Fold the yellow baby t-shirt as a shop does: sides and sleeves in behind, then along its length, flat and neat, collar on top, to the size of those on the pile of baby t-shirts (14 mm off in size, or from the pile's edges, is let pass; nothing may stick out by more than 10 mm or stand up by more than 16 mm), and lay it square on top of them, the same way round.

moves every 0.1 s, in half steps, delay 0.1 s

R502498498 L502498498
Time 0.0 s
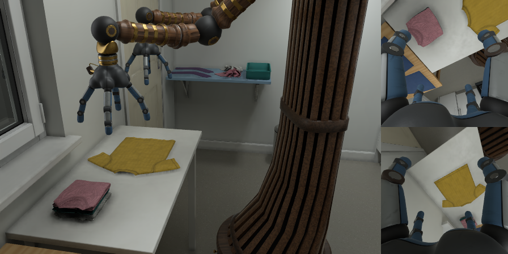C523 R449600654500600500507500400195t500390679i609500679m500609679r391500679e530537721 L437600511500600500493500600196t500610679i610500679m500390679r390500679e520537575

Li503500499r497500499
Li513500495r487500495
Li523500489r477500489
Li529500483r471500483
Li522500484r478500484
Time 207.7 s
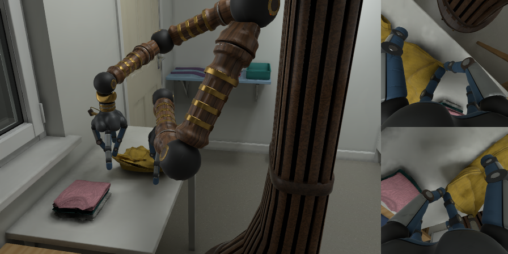C523 R424652546500600500599500513000t500490682i615500677m500507683r384500677e472556635 L477666545501600500597499474000t500511674i616500677m502492672r384500677e496605443

R502520471498492502500 L505506493
R504520475500492502500 L505506495500498500500
R505518477500492500500 L505506495
R503518479500494500500 L505504495500498500500
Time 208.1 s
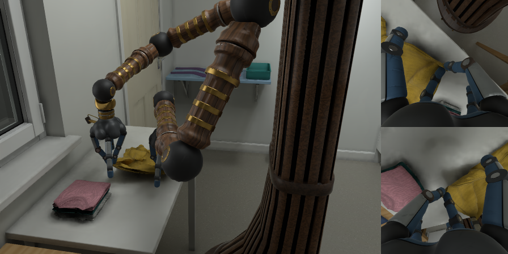C523 R424657540500600500598500520000t500490682i615500677m500507683r384500677e471558629 L478668543501600500597499476000t500511674i616500677m502492672r384500677e497605441

R501516482500494502500 L505504495
R502508490
hold
R502498502498500500500
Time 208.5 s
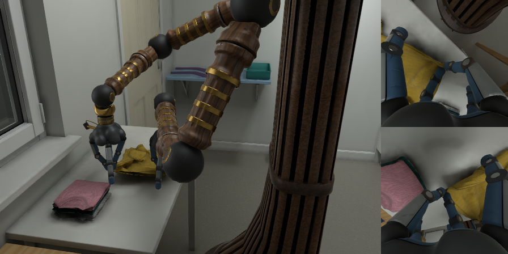C523 R424660536500600501597500524000t500490682i615500677m500507683r384500677e470560625 L478669542501600500597499477000t500511674i616500677m502492672r384500677e498604440

hold
hold
hold
L502500502
L503500504
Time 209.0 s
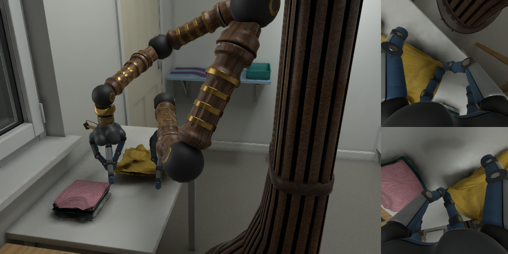C523 R424660536500600500597501524000t500490682i615500677m500507683r384500677e470560625 L478669542501600500597499477000t500511674i616500677m502492672r384500677e498604440

hold
hold
hold
R504504497e497496492 L504502499499498504500
R505512495 L504506499499498506500
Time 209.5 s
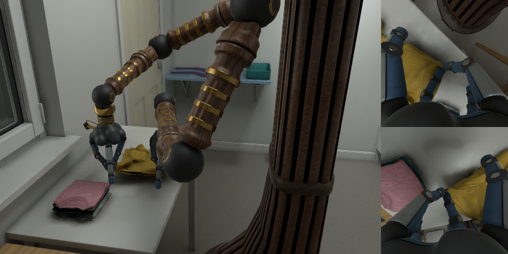C523 R424660536500600500597501524000t500490682i615500677m500507683r384500677e470560625 L478669543501600500597499477000t500511674i616500677m502492672r384500677e498605441

R505516495 L504510499499500508500
R505518495500502500500 L506512499497500509500
R507518495 L506510499498500510500
R509518495500502500500 L506510499498500510500
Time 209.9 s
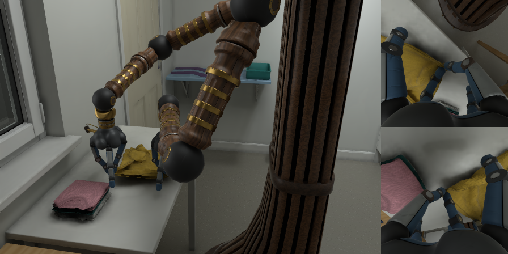C523 R424664535500600500597500523000t500490682i615500677m500507683r384500677e470561623 L479671542495600499597504477000t500511674i616500677m502492672r384500677e498604441

R509518495500504500500 L506510499500500510500
R509516495 L506510499500500510500
R511510494500504500500 L504508499498498510500
R512506496500506500500 L504506501498500510500
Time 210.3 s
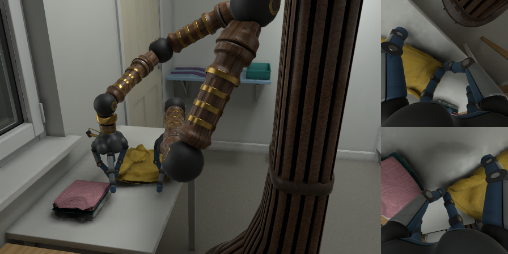C523 R426668534500600500598500521000t500490682i615500677m500507683r384500677e471563621 L479674542487599498597512477000t500511674i616500677m502492672r384500677e498604440

R512502500500506500500 L506504501498500510500
R514498502500508500500 L504502501498500510500
R516496502500512500500 L504502501498500510500
R518494501500514500500 L504502501499500508500
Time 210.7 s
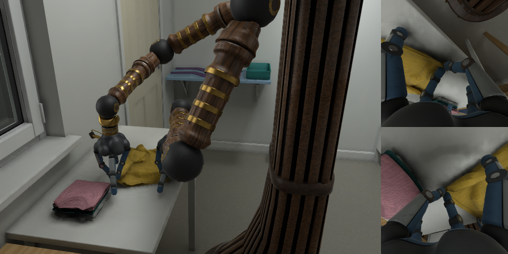C523 R428669533500600500599499516000t500490682i615500677m500507683r384500677e472565621 L479675542480598496596519477000t500511674i616500677m502492672r384500677e498604441

R520494501500514500500 L504502501499500508500
R520494501500516498500 L504500499497500509500
R521496503502516498500 L504500499497500509500
R520498501502516498500 L502502502497500507500
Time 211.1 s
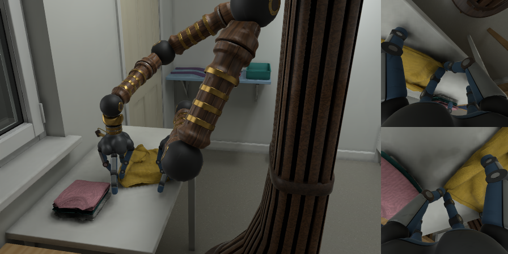C523 R432668533501600500600499505000t500490682i615500677m500507683r384500677e473566623 L480675541474596495594525477000t500511674i617500676m502492672r384500677e497604441

R520500501500516498500 L502502502497500505500
R519502503500516498500 L502504500497500505500
R519506505502514498500e504506501 L500504500497500505500
R519508503502514498500e504506499 L500504500495498505500
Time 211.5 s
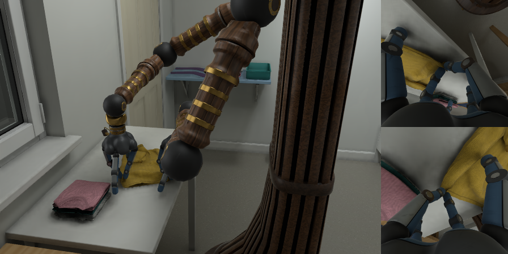C523 R436668533502600500600498492000t500490682i615500677m500507683r384500677e475568624 L480675542470595495593528477000t500511674i617499676m502492672r384500677e497604441

R517510504500514498500e506510501 L500504500495498505500
R517510504500512498500 L500504500495500505500
R515510504502512500500
R515510504502512500500 L500504500494498503500
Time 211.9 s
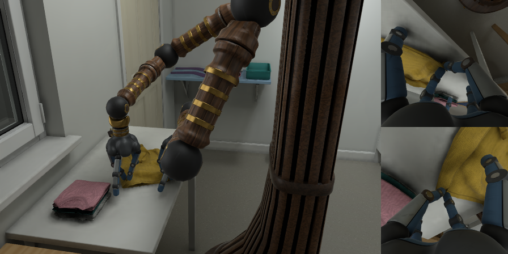C523 R440671534504600501598496482000t500490682i615500677m500507683r384500677e477570625 L480675542468595496592531477000t500511674i617500676m502492672r384500677e497604441

R513510504500510498500 L500504500494498503500
R510510502500508498500 Li498500501
hold
R504500501
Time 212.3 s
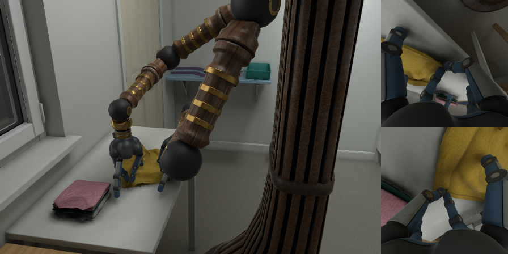C523 R442673534505600501597495474000t500490682i615500677m500507683r384500677e478573625 L480675542467594495592531477000t500511674i617500676m502492672r384500677e497604441

hold
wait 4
R503500504
hold
R502498502
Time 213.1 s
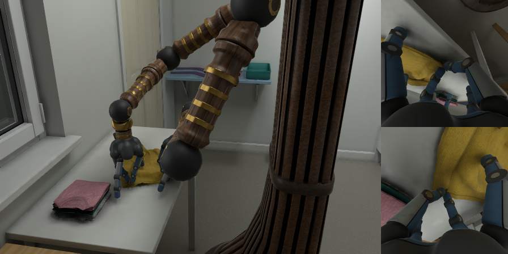C523 R442673535505600501596495474000t500490682i615500677m500507683r384500677e478573625 L480675542467594495592531477000t500511674i618500676m502492672r384500677e497604442

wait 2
R502500498 L502504498496498503500
R503500495 L501504496498496500500
R503498495 L503504493500494500500
R503498493 L503502491500494500500
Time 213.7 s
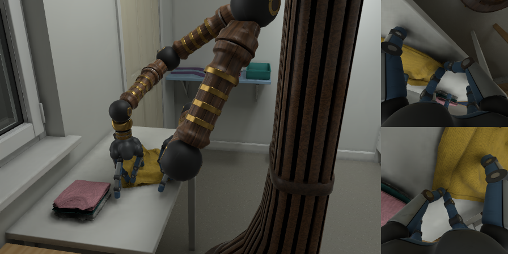C523 R442673534505600501596495474000t500490682i615500677m500507683r384500677e478573625 L480675541467594496592531478000t500511674i618500676m502492672r384500677e497604441

R503498491500498500500 L503500491502496500500
R505500491 L503500491504496497500t500486491m497519487r501500500
R505500491500498502500 L503498491504494497500t500487492m497518488
R505500491 L505498491506494499500m497518487
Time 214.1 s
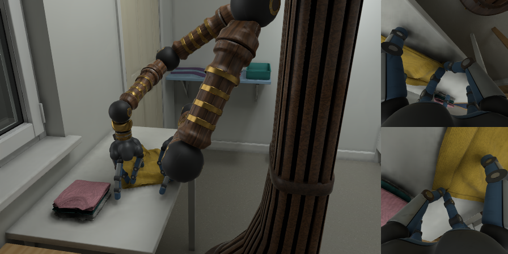C523 R443673532506600501597495475000t500490682i615500677m500507683r384500677e478573623 L480676539468595497593531482000t500511674i616500677m503492672r385500677e498603438

R503498493500498500500 L505498493506496499500t500486491m498519486
R503498493 L503498493504496497500t500485490m498520485
R503498493 L503500495504496497500m498521485
R503500495 L503500495504496499500t500484489r499500500
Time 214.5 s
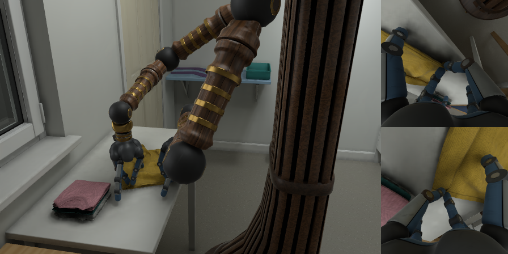C523 R443674530505600502597495476000t500490682i615500677m500507683r384500677e478573622 L481676538470595500594530487000t500511675i616500677m503492672r385500677e499602435

R502500500498498500500 Lm497522484
R502498502 Lt500483489m497523483
hold
hold
